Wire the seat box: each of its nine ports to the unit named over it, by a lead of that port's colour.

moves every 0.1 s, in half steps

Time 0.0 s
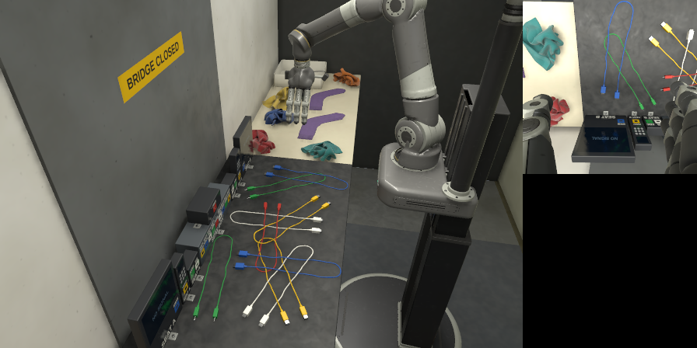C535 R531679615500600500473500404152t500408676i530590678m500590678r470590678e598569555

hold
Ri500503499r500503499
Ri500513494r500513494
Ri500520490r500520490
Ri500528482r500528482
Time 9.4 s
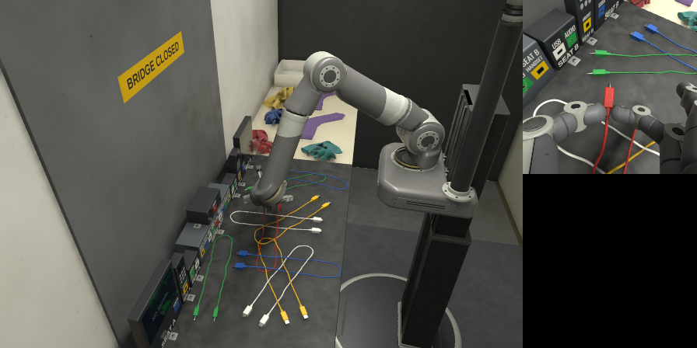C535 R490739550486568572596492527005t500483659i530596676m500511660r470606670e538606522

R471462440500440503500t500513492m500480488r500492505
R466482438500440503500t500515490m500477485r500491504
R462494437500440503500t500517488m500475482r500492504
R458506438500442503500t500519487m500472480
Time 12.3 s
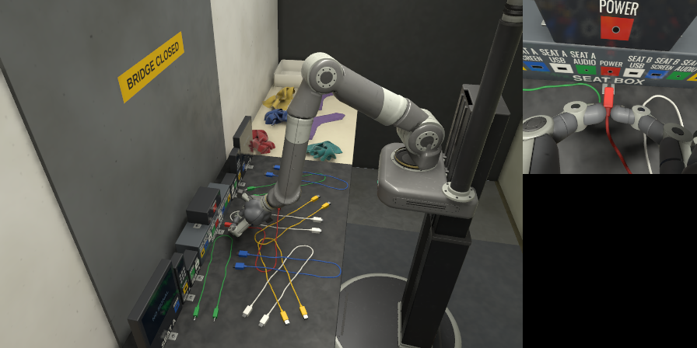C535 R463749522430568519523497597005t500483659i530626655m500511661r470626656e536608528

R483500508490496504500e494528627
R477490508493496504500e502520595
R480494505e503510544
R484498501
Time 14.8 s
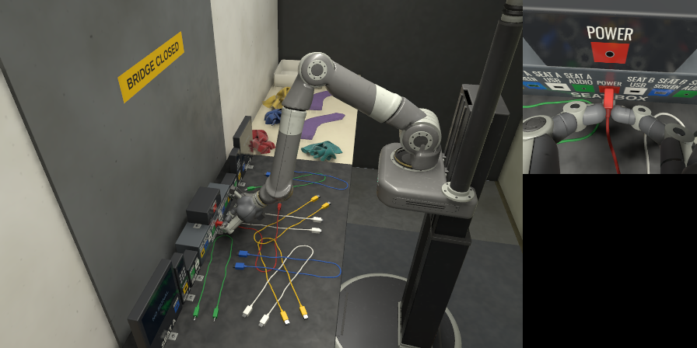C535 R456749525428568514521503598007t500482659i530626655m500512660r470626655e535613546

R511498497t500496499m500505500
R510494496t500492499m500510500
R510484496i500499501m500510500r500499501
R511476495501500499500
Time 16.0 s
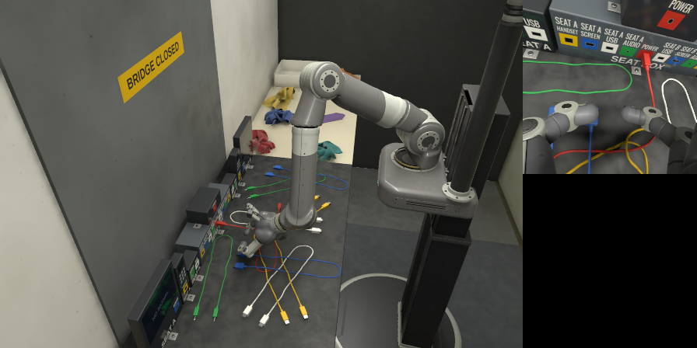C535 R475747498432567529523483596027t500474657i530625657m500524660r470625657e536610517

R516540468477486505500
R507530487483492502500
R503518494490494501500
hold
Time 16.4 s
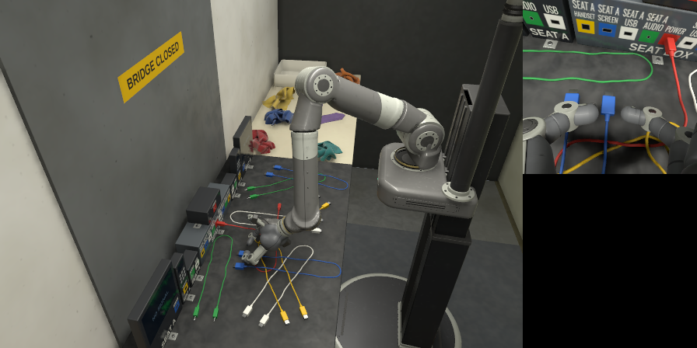C535 R476753495429568517517493598027t500474657i530625657m500524660r470625657e533614520

hold
hold
R499512501499500493500
R499522501496502487500e492510524
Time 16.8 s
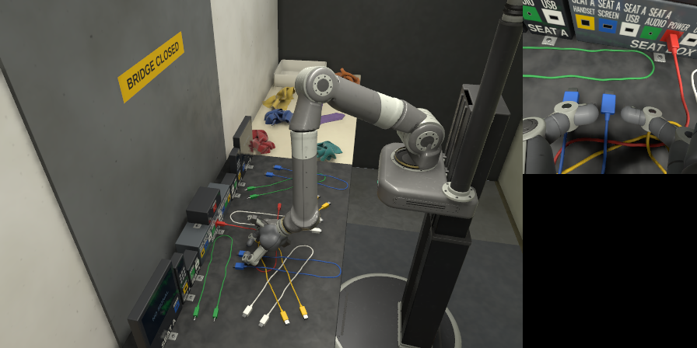C535 R476754495430570517517493598027t500474657i530625657m500524660r470625657e533615521

R500524503496502490500
R501522501
R501518499
R503516500
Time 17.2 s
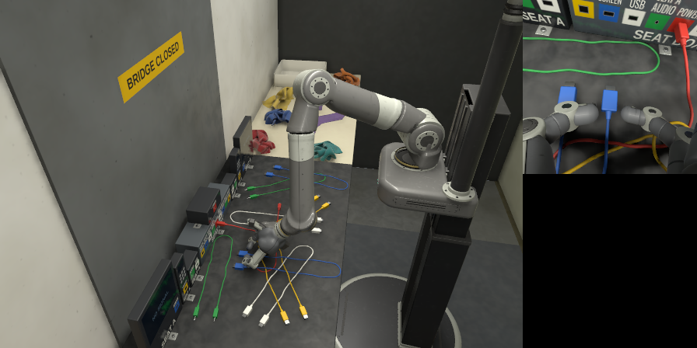C535 R476758495434573517517493598027t500474657i530625657m500524660r470627655e531617523

Rr500497502
Rt500500501
Rr500496503
R500508503494502503500r500495504
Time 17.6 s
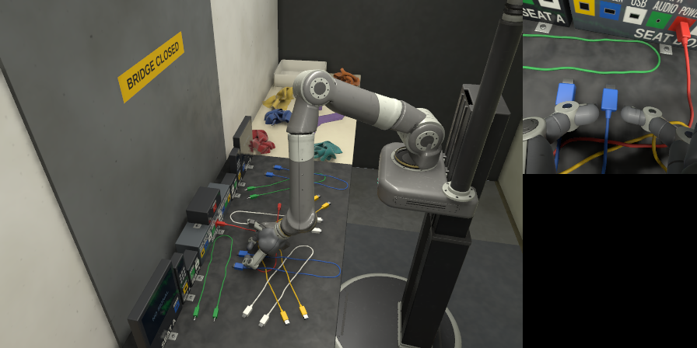C535 R476759495434573517516492598027t500474658i530625657m500524660r470627654e531618522

Rr500495505
Rr500494505
Rr500494506
Rt500504500m500496500r500496504
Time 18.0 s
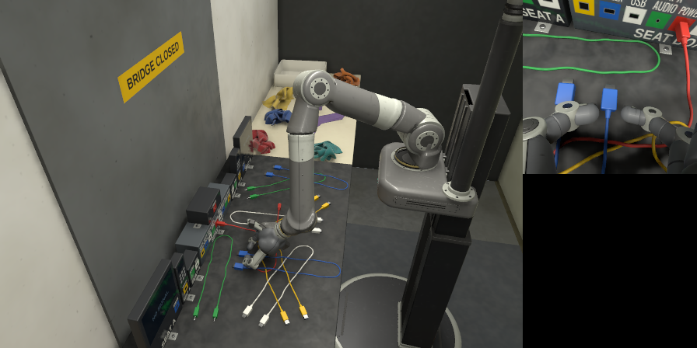C535 R476759495434573517516491598027t500474658i530625657m500524660r470627654e531618522

R500504500t500505500m500495500r500497503
R499500501m500495500r500498502
Rt500503500m500495500
R501500501t500503500m500495500
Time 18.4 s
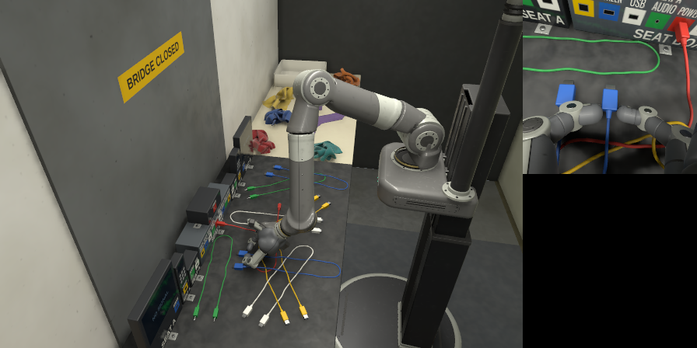C535 R476758495434573517517492598016t500479658i530625657m500518660r470627655e531617522

Rt500503500m500495500
Rt500504500m500495500
Rt500503498i500499501m500494497r500496503
Rt500504497i500497502m500492496r500493506
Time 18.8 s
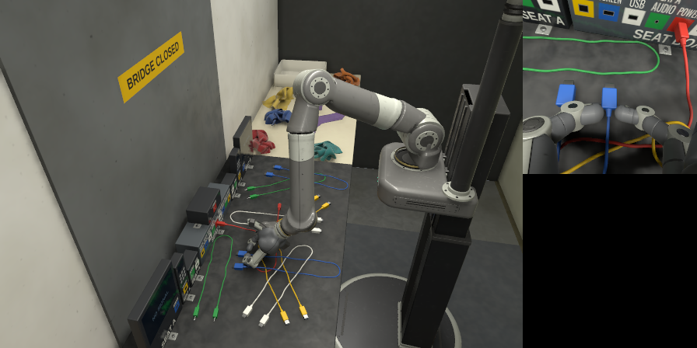C535 R476758495434573517517493598013t500480659i530625657m500516661r470627655e531617522

Rt500505497i500496503m500491495
Rt500506497i500496503m500491495r500494505
Ri500494505m500490495r500494505
Rt500507496m500489494r500494506
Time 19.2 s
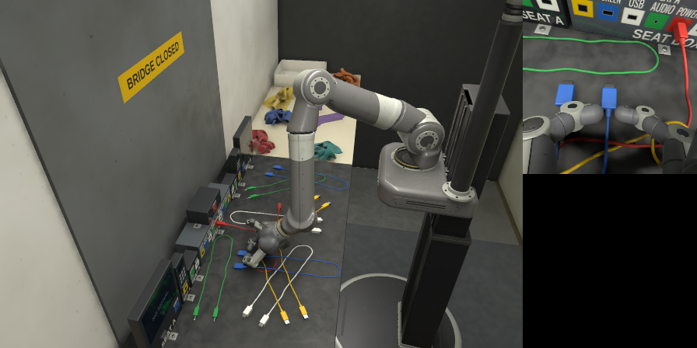C535 R476758495434573517517492598013t500480659i530620661m500516661r470626655e531617522

Ri500494504m500488494r500494505
Rt500508496i500496503r500493506
Ri500497502m500487493r500492507
hold
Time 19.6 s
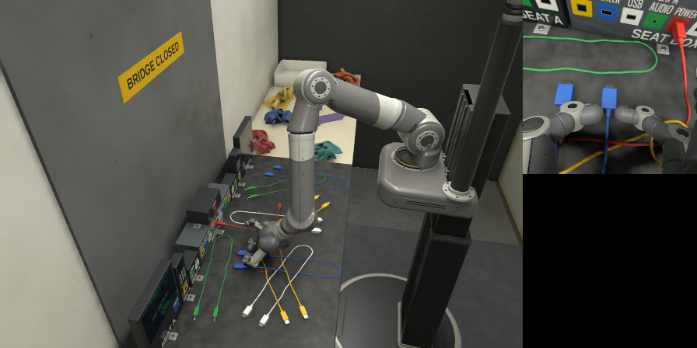C535 R477758495434573518517492598013t500480659i530614666m500516661r470623658e531617522

R497502497t500509495i500498502m500485492r500494505
R497492497
R499478496497500503500t500511494i500497502m500484491r500494505
R499458496504504502500i500499500m500483491r500496503e518468496
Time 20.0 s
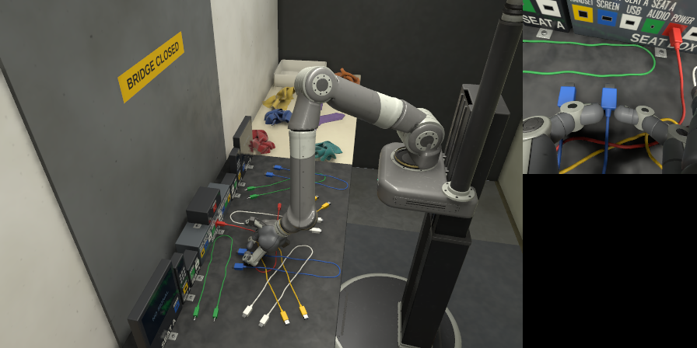C535 R477756495434573518517492598013t500480659i530612667m500516661r470617664e533615522

R496442496511508500500e526460481
R486436494521512499500t500512493i500498501m500482490r500502499e527464455
R473440492527516499500m500481489e520478443
R451470492510512505500e501504472
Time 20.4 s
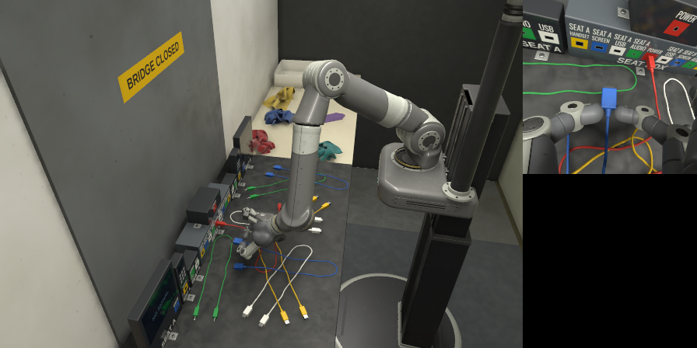C535 R472742493436569535527477594013t500480659i530610668m500516661r470615665e538608514

R429502498490506512500t500513492i500498502m500480488r500501499e484524509
R432524509478498512500e476532536
R449532510474492511500t500514492i500497502m500478487r500498501
R466528508480494508500t500515491i500499501m500478486r500496502
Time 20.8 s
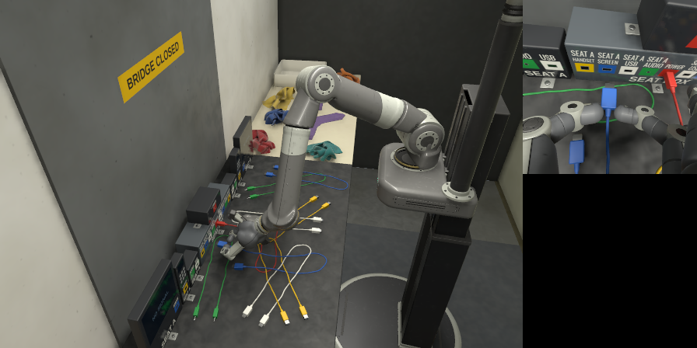C535 R460746494431568525527492596013t500480659i530608670m500516661r470614665e534614520

R477522505490496504500i500499500m500477486r500495503
R487512504t500516490i500499500m500477485r500494504
R496504501t500517490m500475485r500493504
Ri500497501m500475484
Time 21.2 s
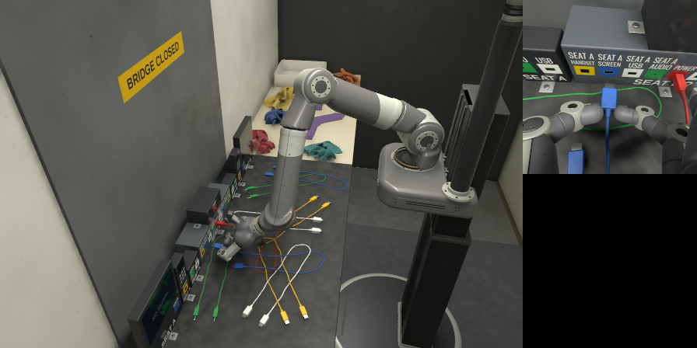C535 R456749495430568521526496597013t500480659i530606671m500516661r470607670e532616522

hold
Rt500518489i500497502m500473483r500497502
Rt500519488m500472482r500497502
Ri500508495r500508496
Ri500519487m500472481r500519487
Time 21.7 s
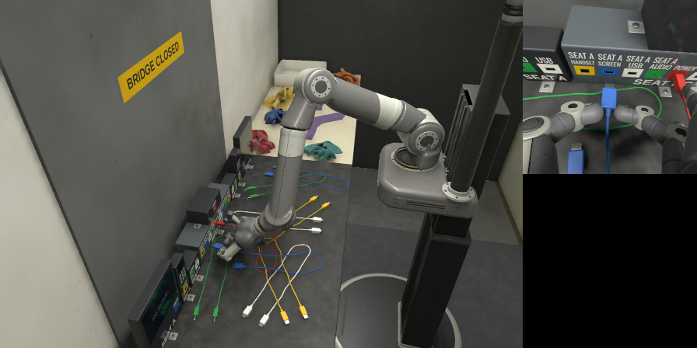C535 R456749495430568521525496597013t500480659i530604672m500516661r470605672e532616522

Rr500518487
Ri500515489r500514489
Ri500508493r500509492
hold
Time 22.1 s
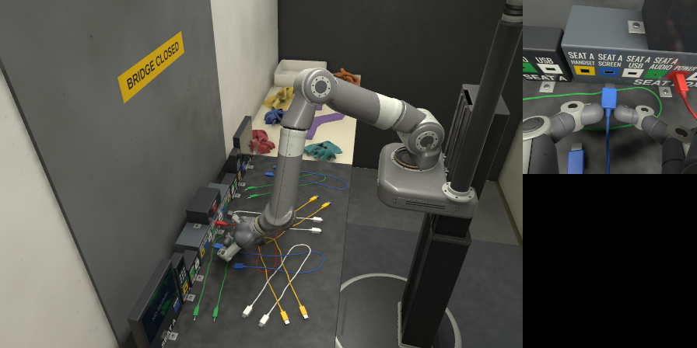C535 R456749495430568521525496597013t500480659i530623658m500516661r470622659e532616522

hold
hold
hold
hold
R490498504497496500500
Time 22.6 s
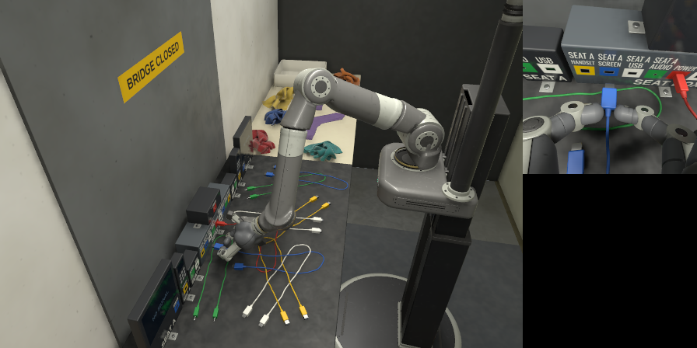C535 R456749495430568520525497597013t500480659i530626655m500515661r470626656e532616522

R479496506496492501500
R477496508496494501500
R483498505
R486500502
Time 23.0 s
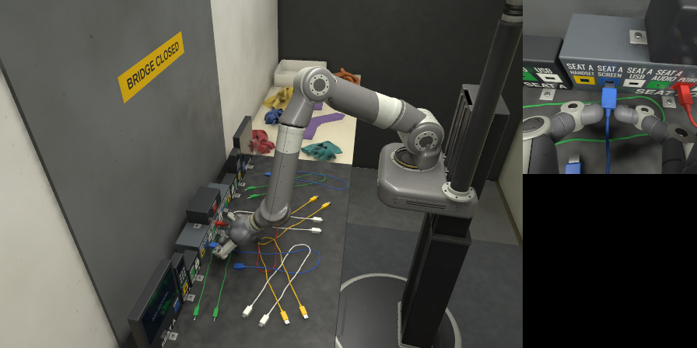C535 R452749496429568517522499598013t500480659i530626655m500515661r470628654e532616525

R489500503
R491500503
R494498503
hold
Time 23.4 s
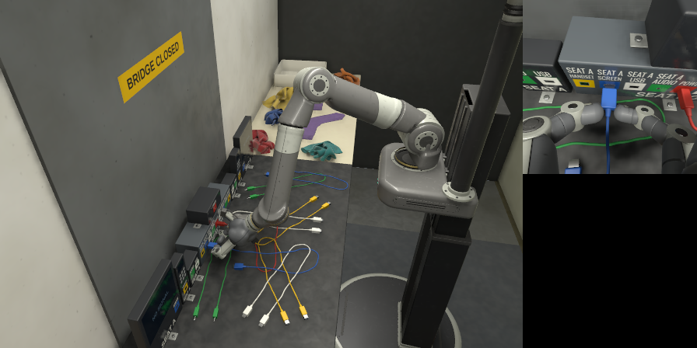C535 R451748496429568517522499598013t500480659i530626655m500515661r470628653e531617526

R496500501
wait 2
R491500503
R487500504e497506508
R484500504
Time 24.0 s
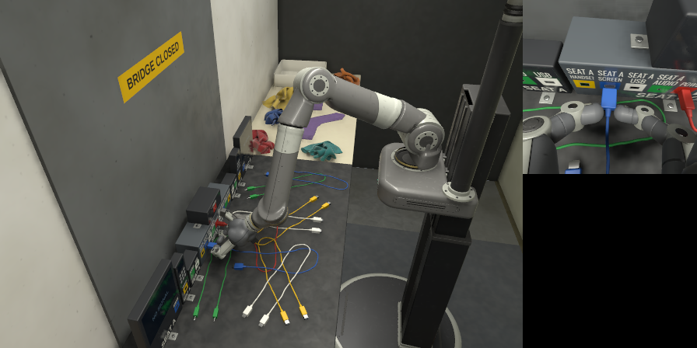C535 R450748496429568516522499598013t500480660i530626655m500515661r470628653e531617526

R479500506
R476498506
R473500509
R474502508
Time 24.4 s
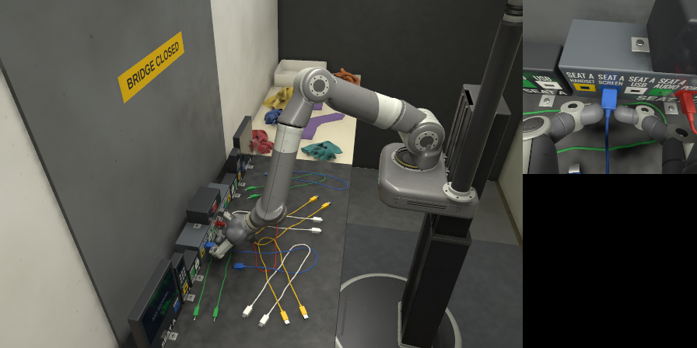C535 R449748496429568516522499598013t500480659i530626655m500516661r470629653e531618526

R477500508
hold
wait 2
R489500505t500494499i500499501m500508499r500495505
R500500503t500492499m500511499r500494506
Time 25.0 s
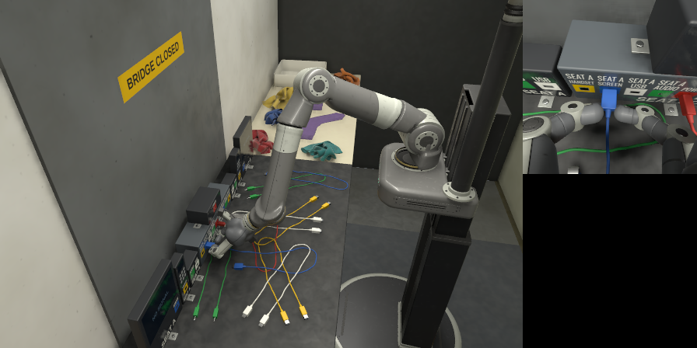C535 R449748497429568516522499598013t500479659i530626655m500516661r470629653e531618526

R507500499t500491499m500513499r500493507
R514500495t500494499i500499501m500507500r500493506
R510498496t500499500m500501501r500494505
R506494497m500498501r500495504
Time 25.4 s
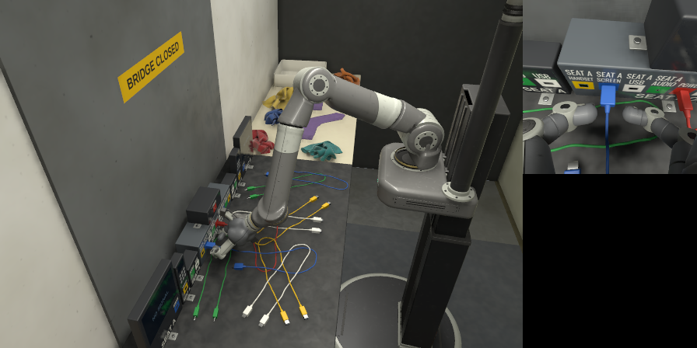C535 R450748497429568517522499598031t500472657i530625657m500526660r470624658e531617526

R509484497
R513474496499500499500t500501500e511478509
R517466492492506497500t500501500r500498501e515470519
R521462491480514494500r500500501
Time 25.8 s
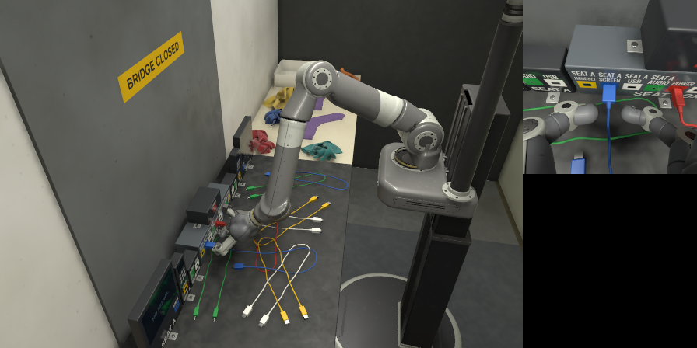C535 R453743495430569516524502597028t500473658i530625657m500525660r470620660e534612528

R522464488465524489500r500503497
R522468485452534485500r500504497
R519474482448540483500
R518480478451540483500e513494557
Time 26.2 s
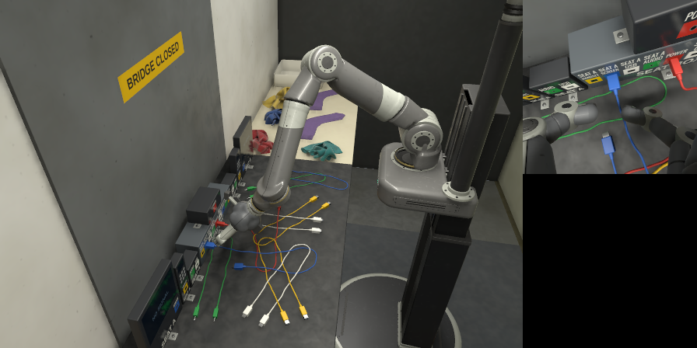C535 R458736492440580508548528583028t500473658i530625657m500525660r470624657e538606538

R518486475452542482500e507504554
R516490476452544479500e503510550
R515494475455544479500e499516548
R512494475458546479500e496524545
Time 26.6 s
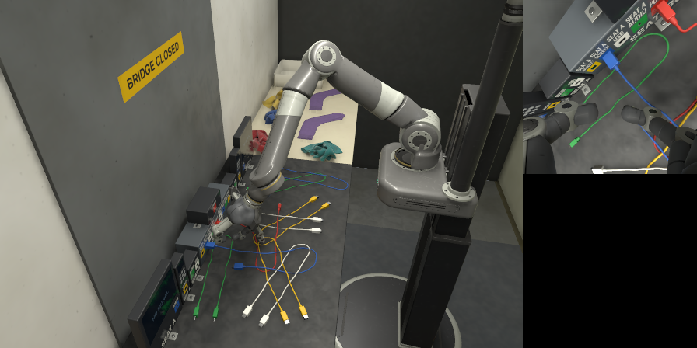C535 R462734487451587498573542554028t500473658i530625657m500525660r470625657e539607549

R512496472461548476500
R511498471461548476500
R511498471462548475500
R508498473464548474500
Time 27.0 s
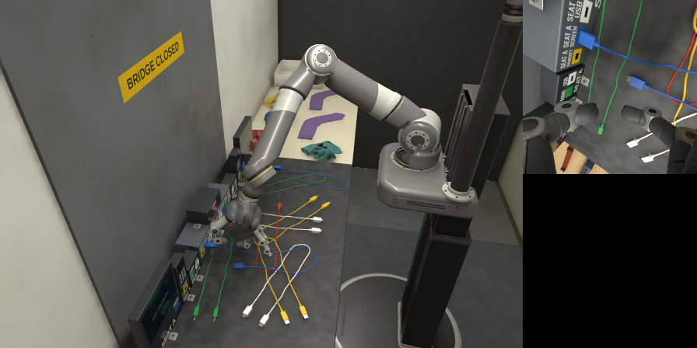C535 R465733479466593485594535504028t500473658i530625657m500525660r470625657e538613556

R508500471467550474500
R509500469468550472500e488538522
R507500469471550472500e490538521
R506502472472552471500e490536515
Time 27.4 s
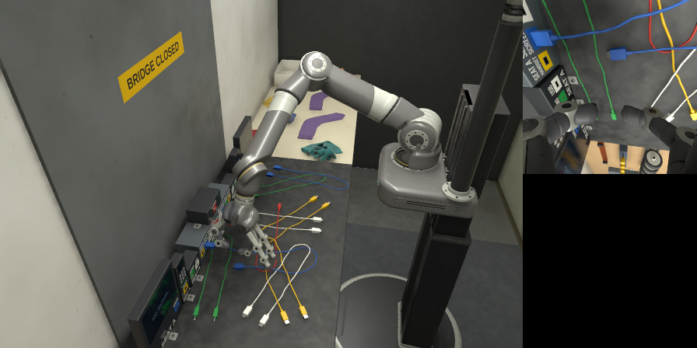C535 R467733472478594473591510461028t500473658i530625657m500525660r470625657e535621560

R507502469474552470500e488536511
R508504468475550468500
R508504468475550468500
R507504469478552468500
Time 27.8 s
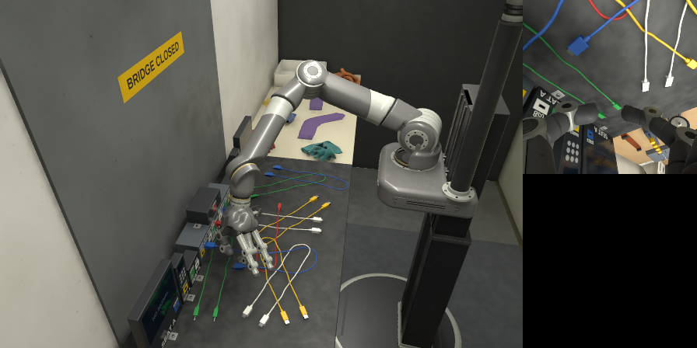C535 R469733465488592462567480429028t500473658i530625657m500525660r470625657e533628562

R507504469480552467500
R505504468481550466500
R505508468481550463500
R504508469481550463500
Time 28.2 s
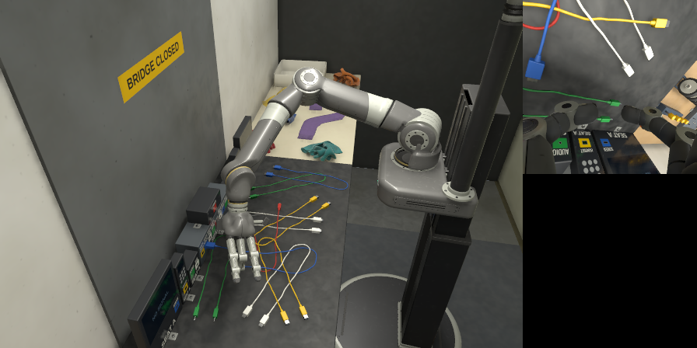C535 R471734458495588453525455414028t500473658i530625657m500525660r470625657e530634561

R505508470484550463500
R504506472484550463500e492526497
R504508469485550461500e492530497
R502510470487550460500
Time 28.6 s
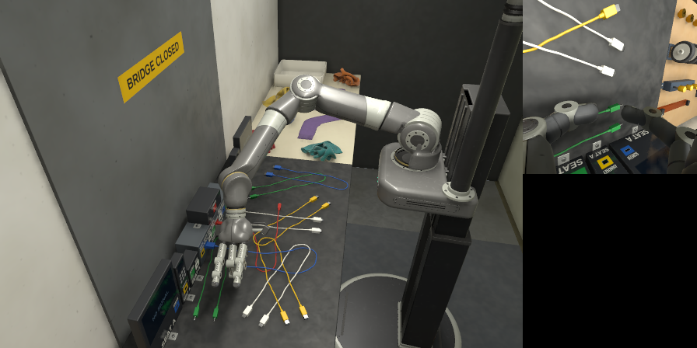C535 R471736451500583444476445420028t500473658i530625657m500525660r470625657e529640560

R504512472487550460500
R502512473487548460500
R499512476488548459500
R501514477488548459500
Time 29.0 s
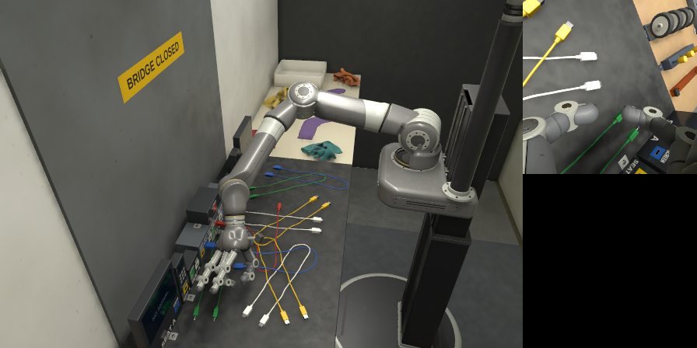C535 R472739444503577436432454443028t500473658i530625657m500525660r470625657e527644558

R501514477488548459500
R499516482490546457500
R496516487490542460500
R496514490491534467500
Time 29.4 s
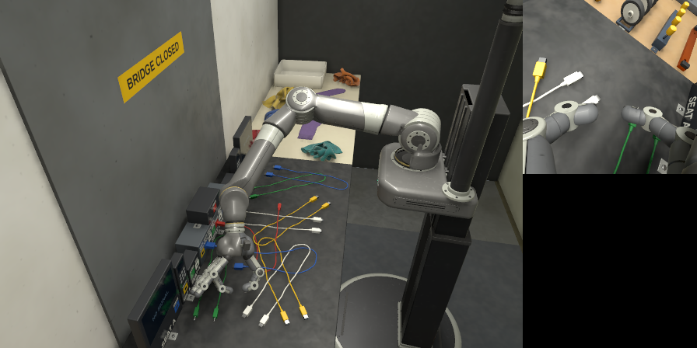C535 R471742440503571429406479475028t500473658i530625657m500525660r470625657e526649557

R494514494492524477500
R494514497495516486500
R496510498499508493500
hold
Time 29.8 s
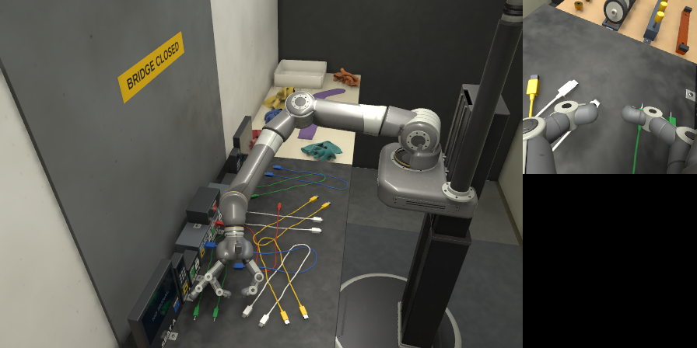C535 R470745439502568426401491489028t500473658i530625657m500525660r470625657e526652556

hold
R501500501
hold
hold
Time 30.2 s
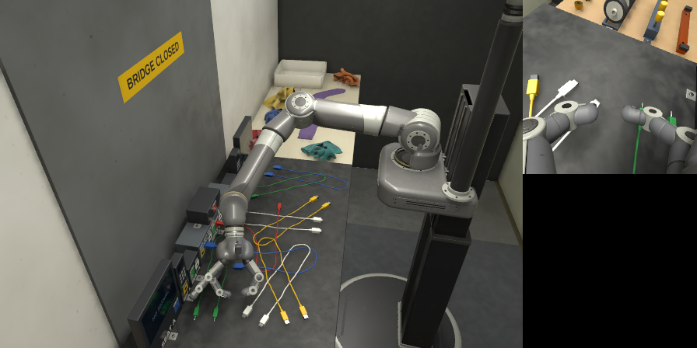C535 R470745439502568426401491488028t500473658i530625657m500525660r470625657e526652556

Ri500487510r500488510
Ri500482514r500482514
Ri500482513r500483513
Ri500485509r500489507
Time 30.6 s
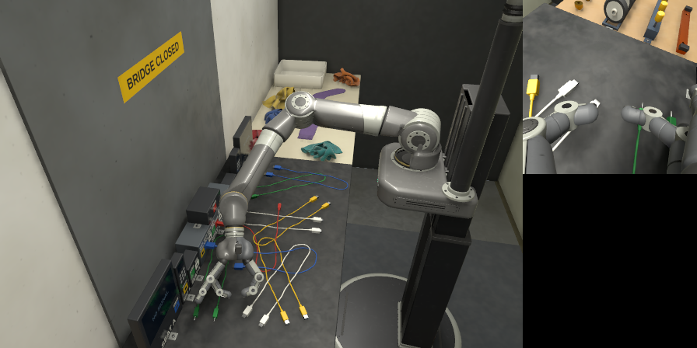C535 R470745439502568427401491488028t500473658i530608670m500525660r470608670e526652556

Rr500494503
Ri500492503
Ri500492503r500494502
Ri500492503r500493503
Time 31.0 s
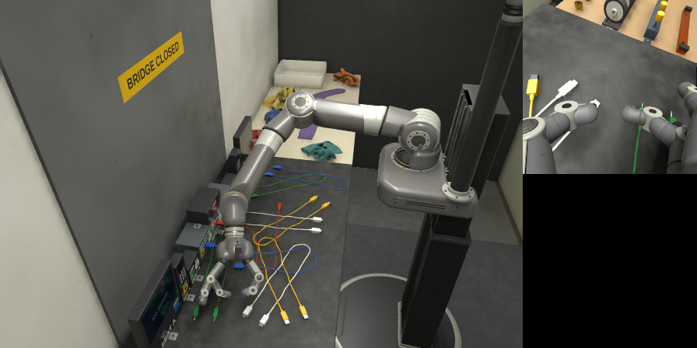C535 R470745439502568427401490488028t500473658i530596675m500525660r470601673e526652556

Ri500492503r500492503
Ri500492502r500492503
Ri500493501r500492502
Ri500494501r500492502
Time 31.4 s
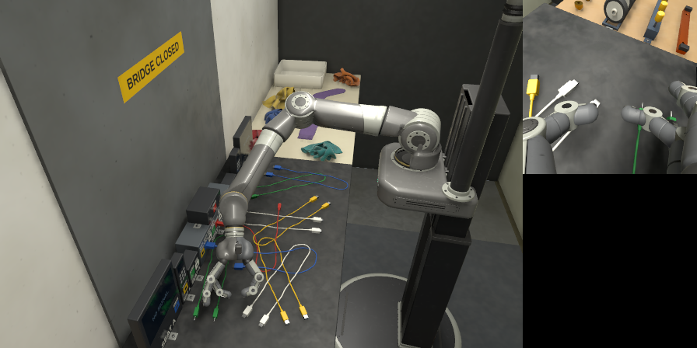C535 R470745439502568427401490488028t500473658i530587677m500525660r470591676e526652556

R500502500i500494501r500493502
R501514499i500493501r500493501
R501528499r500493501
R500532500r500494501e500530503
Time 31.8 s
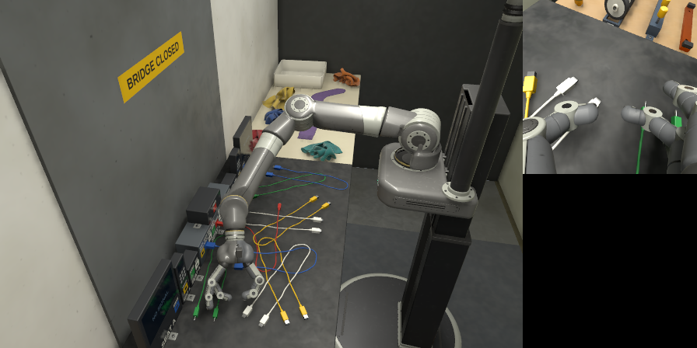C535 R471749439502568427401490488028t500473658i530580678m500525660r470582678e525654556

R500528500r500495500e500528503
R503518500e501510501
R507508499
R518504496
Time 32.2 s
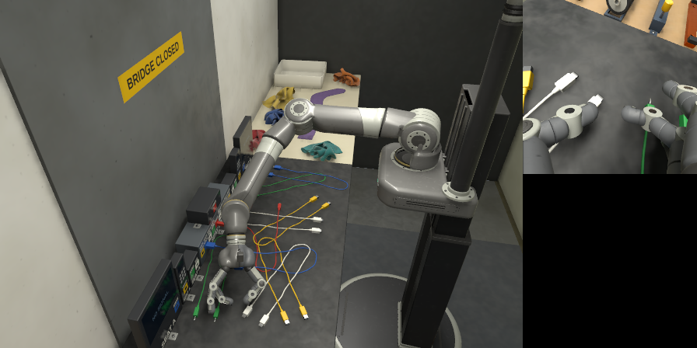C535 R472752438502568426401491488028t500473659i530579678m500525660r470578678e525658556

R526500495
R531500492
R534500492
R533500494
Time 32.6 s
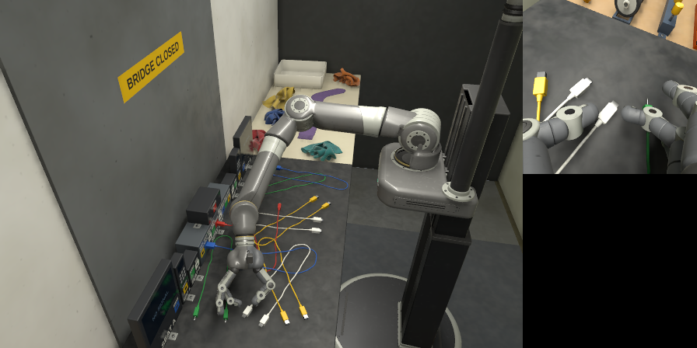C535 R479753437502568427401490488028t500474658i530579678m500525660r470578678e526655557

R527498494
R518500496
R510500499
hold
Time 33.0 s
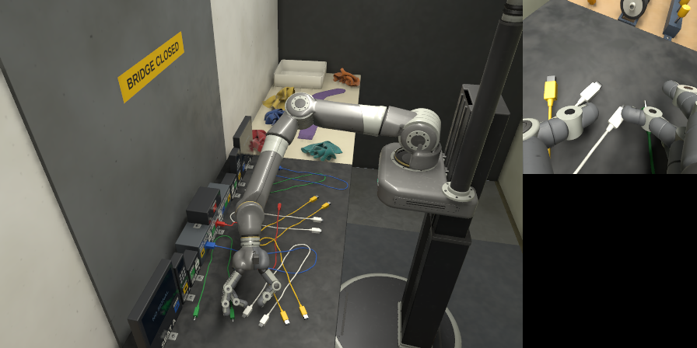C535 R482753436502568427401490488028t500474658i530579678m500525660r470578678e526654558

hold
hold
R497492500t500491505i500529490m500496500r500530491
R494484500t500493500i500545478r500546479
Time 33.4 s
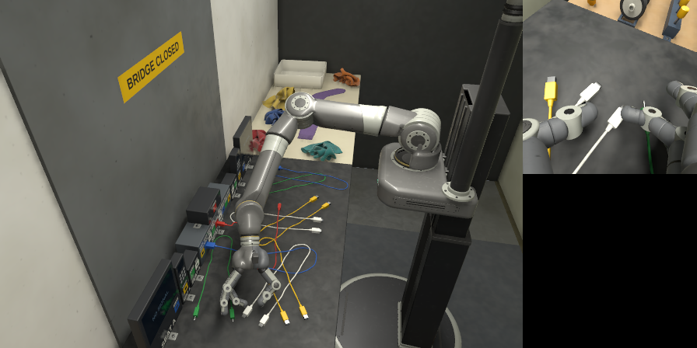C535 R482751436502568426401490488029t500471660i530594675m500523660r470594675e526653558

R486480502
R477482502
R467488503t500499500
R459494506t500503502
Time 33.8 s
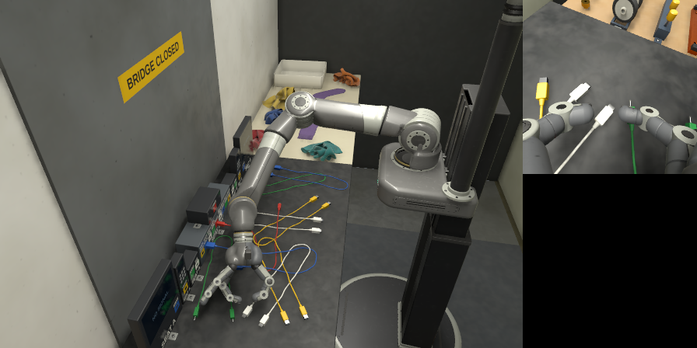C535 R476748437502568427401490488030t500468657i530624657m500521660r470624657e526652557

R456502506t500506501i500501500
R456510506t500509500i500501500
R463514505t500505498i500499501m500494497r500499502
R473516504t500503500i500500501m500500499r500501500
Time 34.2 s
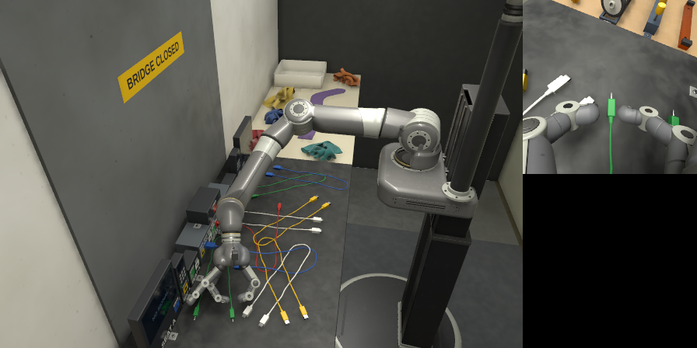C535 R467750438503568426401491488020t500475657i530624657m500518659r470624657e524657554

R483516502t500503499i500498502m500495498r500499501
R493514501t500501501i500501500m500503501r500501499
R497508500
Rr500504496
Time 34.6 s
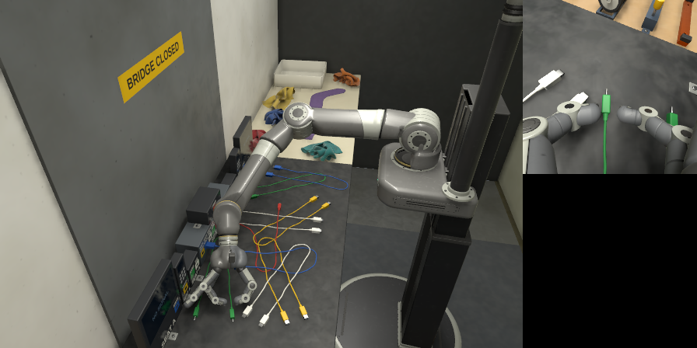C535 R465753438502568426401491488020t500476658i530624658m500520659r470622660e524660552

hold
hold
R501512501501498499500i500502498
R503522500500496497500
